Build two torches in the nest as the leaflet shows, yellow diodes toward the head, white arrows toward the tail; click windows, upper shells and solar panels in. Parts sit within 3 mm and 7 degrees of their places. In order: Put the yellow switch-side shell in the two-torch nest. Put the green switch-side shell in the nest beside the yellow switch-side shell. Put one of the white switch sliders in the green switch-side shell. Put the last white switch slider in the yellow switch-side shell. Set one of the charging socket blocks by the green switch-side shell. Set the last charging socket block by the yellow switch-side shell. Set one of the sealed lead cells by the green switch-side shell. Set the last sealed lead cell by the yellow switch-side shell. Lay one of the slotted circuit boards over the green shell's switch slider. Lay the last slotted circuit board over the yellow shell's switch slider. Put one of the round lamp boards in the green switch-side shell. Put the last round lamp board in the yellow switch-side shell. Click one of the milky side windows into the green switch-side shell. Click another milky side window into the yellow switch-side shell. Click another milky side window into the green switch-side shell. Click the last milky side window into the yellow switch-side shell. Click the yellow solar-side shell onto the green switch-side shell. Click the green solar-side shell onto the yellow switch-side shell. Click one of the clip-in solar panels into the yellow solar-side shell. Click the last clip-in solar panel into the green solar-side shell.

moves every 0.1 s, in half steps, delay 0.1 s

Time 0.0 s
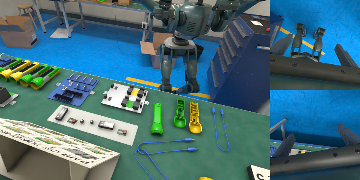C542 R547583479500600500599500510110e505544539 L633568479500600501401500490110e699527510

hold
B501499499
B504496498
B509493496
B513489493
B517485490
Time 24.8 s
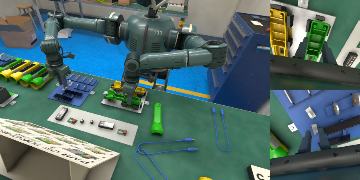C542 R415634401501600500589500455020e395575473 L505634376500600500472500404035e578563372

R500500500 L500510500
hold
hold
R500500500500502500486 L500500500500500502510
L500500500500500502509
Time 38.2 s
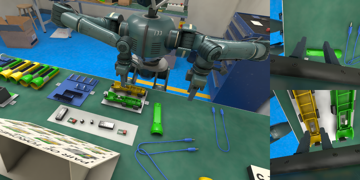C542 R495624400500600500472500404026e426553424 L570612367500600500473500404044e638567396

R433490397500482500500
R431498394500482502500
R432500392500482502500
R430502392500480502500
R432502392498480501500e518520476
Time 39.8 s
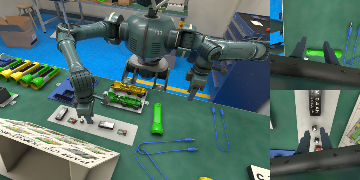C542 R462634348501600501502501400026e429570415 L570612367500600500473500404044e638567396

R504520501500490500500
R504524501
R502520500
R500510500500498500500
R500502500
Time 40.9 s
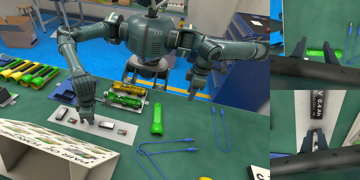C542 R462639348501600501507501400013e429573415 L570612367500600500473500404044e638567396

hold
R500500500500500500495
R500500500500500500504
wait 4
R500474500
R504444501500500502500
R520416509498504501500
R542408521500508502500
R571434536500514502500e518452502
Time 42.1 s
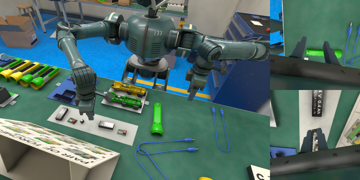C542 R465625350501600500505500400012e430565416 L570612367500600500473500404044e638567396

R601470548500518500500e526462496
R614492555500522500500
R614498555500522498500
R614502555500522498500
R612504555501522496500
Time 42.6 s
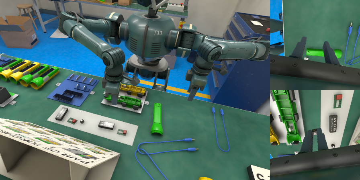C542 R493619364500600500487500401012e440557414 L570612367500600500473500404044e638567396

R603514548505520487500
R584528542510516476500
R550540525512508468500
R518540509511502466500
R502526500508500477500
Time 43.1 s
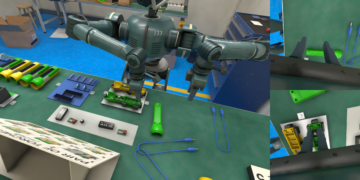C542 R514624374515599505474509404012e443561410 L570612367500600500473500404044e638567396

hold
hold
hold
hold
R498504500
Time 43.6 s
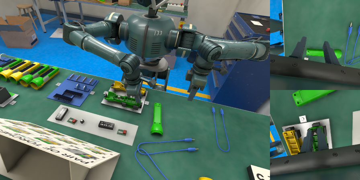C542 R514627374524597508475515404012e439566411 L570612367500600500473500404044e638567396

R498508500
R500508500
R500506500e502496500
R498504500
R497502497500500502500
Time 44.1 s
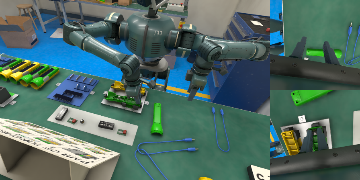C542 R514629374524597508475515404012e439566411 L570612367500600500473500404044e638567396

R498502500496502516500
R502504500490504531500
R504506501490502533500
R504508501492500525500
R502506500495500513500
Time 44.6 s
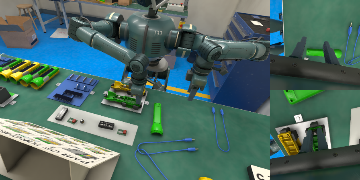C542 R515630374503600502472503404012e449560409 L570612367500600500473500404044e638567396

hold
hold
R500502500502500500513
hold
hold
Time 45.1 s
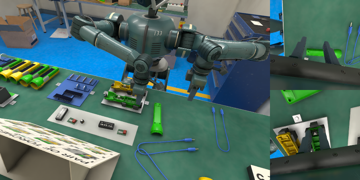C542 R515631374501600501472501404025e450560408 L570612367500600500473500404044e638567396

hold
R498496500
R498478500498500500500
R490460498498502501500
R457460483498508501500
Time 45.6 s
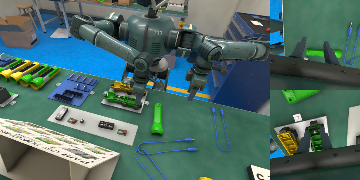C542 R514626374500600500471500404025e449557409 L570612367500600500473500404044e638567396

R419470468500512502500
R397484460500514500500
R393496459500514500500
R391502458500516500500e451506523
R393502457500516500500
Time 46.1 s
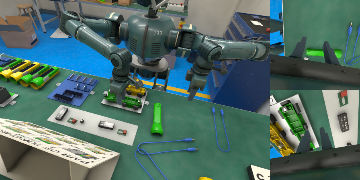C542 R488622363500600500459500409025e435558416 L570612367500600500473500404044e638567396

R393498457500516502500
R391500458500516502500
R393502459500514500500
R399510460500514500500
R421530468500512500500
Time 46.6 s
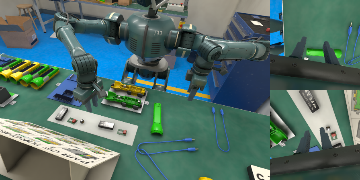C542 R459623352501600500446500416025e427562420 L570612367500600500473500404044e638567396

R446548478500508500500
R472552489500504500500
R490542498
R500522500500500500500
hold
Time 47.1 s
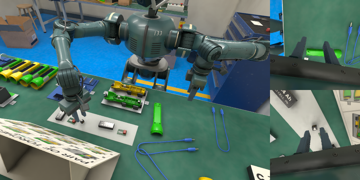C542 R451634349501600501443501418025e425569419 L570612367500600500473500404044e638567396

hold
R500500500
R500500500
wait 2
R500512500
R502522500
R502526500
R500520500498502500500
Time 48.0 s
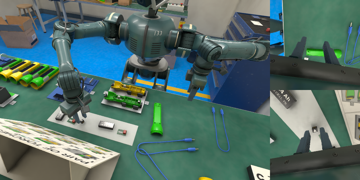C542 R451636349501600501443501418025e425570418 L570612367500600500473500404044e638567396

R500512500
R500504500500500500500
hold
hold
R500498500500500500483
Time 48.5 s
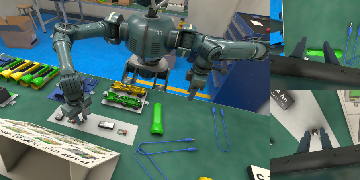C542 R451639349501600500443501418025e425571418 L570612367500600500473500404044e638567396

hold
hold
hold
hold
R500500500500500500495
R500500500500500500504
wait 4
R500476500
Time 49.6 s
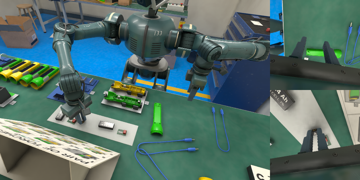C542 R451639349501600500443501418012e425571418 L570612367500600500473500404044e638567396

R502448500
R516418510500498502500e504454509
R535408523500496502500e504442516
R566432543500492502500
R590468560502488500500
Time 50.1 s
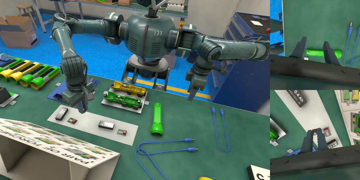C542 R457621352500600499444499417012e426562420 L570612367500600500473500404044e638567396

R601490568502486500500
R604498569500486498500
R606500570500486498500
R606502570502486499500
R605500567500486498500e539478483
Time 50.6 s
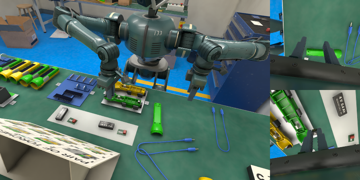C542 R487619373500600500457500410012e430555420 L570612367500600500473500404044e638567396

R604500569500486498500e548474483
R604500569500486500500
R601504566500486498500
R590516560505488487500
R576528552509490473500
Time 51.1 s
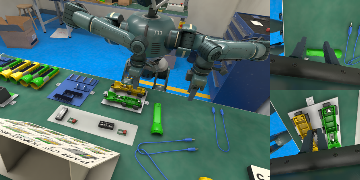C542 R515620391503600501469502405012e444551415 L571612367500600500473500404044e638567396

R544538530510492467500
R514538510512494468500
R500524500508498477500
R498508500
R500502500500500500500
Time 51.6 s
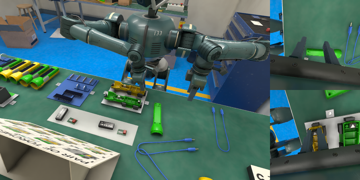C542 R521627395525597508475515404012e437561413 L570612367500600500473500404044e638567396

hold
hold
hold
R500504500
R500506500
R500506500
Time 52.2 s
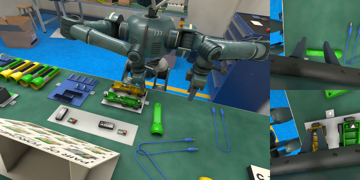C542 R521628395524597508475515404012e437562413 L570612367500600500473500404044e638567396

R500506500
R498504500
R498502500499498504500
R498502500494500517500
R502504500490502531500
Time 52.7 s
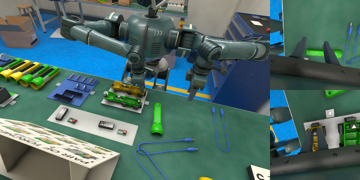C542 R520629395522597508475513404012e440560412 L570612367500600500473500404044e638567396

R504506501490502533500
R502506499492502525500
R500504500495502513500
hold
hold
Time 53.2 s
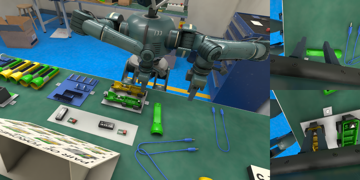C542 R521630395500600501472501404012e450554410 L570612367500600500473500404044e638567396

hold
R500502500502500500526
hold
hold
hold
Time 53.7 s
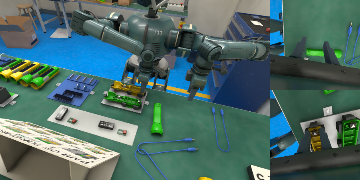C542 R521631395500600501472501404032e451554410 L570612367500600500473500404044e638567396

hold
hold
R500488500e503488505
R499468498498500500500
R484458480498498500500
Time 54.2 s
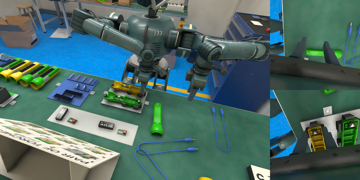C542 R521627395500600501472501404038e450552411 L570612367500600500473500404044e638567396

R459464451
R440478427500496502500
R430492417500496502500
R427498412500496500500
R427500412498496500500
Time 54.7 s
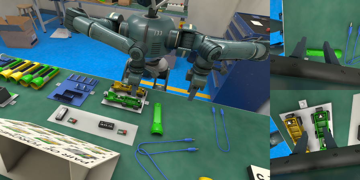C542 R505622376500600501475501403038e441555414 L570612367500600500473500404044e638567396

R427500414498496501500
R429500414500496502500
R429502414500496502500e502518492
R430506417500494500500e509520488
R440518427
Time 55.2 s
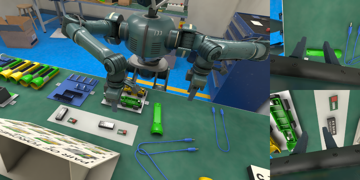C542 R485622353500600501479501402038e440561412 L570612367500600500473500404044e638566396

R458540446500498500500
R475550469500498500500
R491546487
R499532496
hold
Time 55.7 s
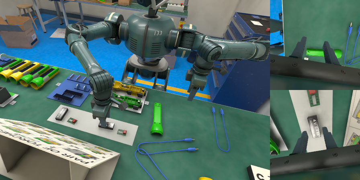C542 R479633345501600501480501402038e442569409 L570612367500600500473500404044e638567396

hold
hold
R500500500
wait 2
R500512500500498498500
R500524502501498496500
R498528501
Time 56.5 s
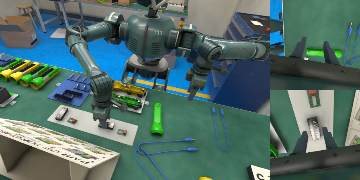C542 R479635345502600501481501402038e441570409 L570612367500600500473500404044e638567396

R500522502
R500512500
hold
hold
hold
R500500500500500500483
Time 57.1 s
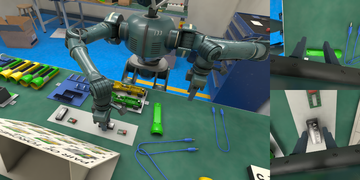C542 R479639345502600501481502402038e441573409 L570612367500600500473500404044e638567396

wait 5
R500500500500500500495
hold
hold
hold
hold
R500476500
R503448503500500502500
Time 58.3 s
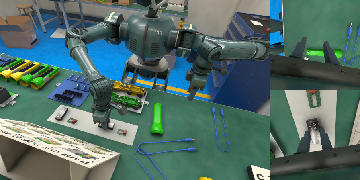C542 R478639345502600501481502402025e441572409 L570612367500600500473500404044e638567396

R513420514497500503500
R525410531499504504500
R548434557500508502500
R567468580500508500500e491456518
R574490591500510500500e496462516
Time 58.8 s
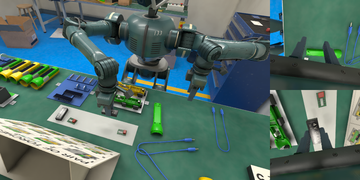C542 R485621352500600500478500402025e440562412 L570612367500600500473500404044e638567396

R574500593502510499500e501474511
R568514583505510495500e505488503
R557528570508508492500
R535536542511504490500
R515538516513500489500
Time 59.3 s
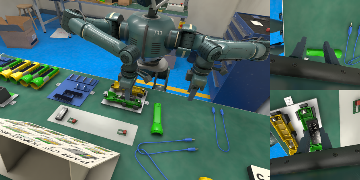C542 R504624376503600503470504405025e440557413 L570612367500600500473500404044e638567396

R503526503
hold
hold
hold
hold
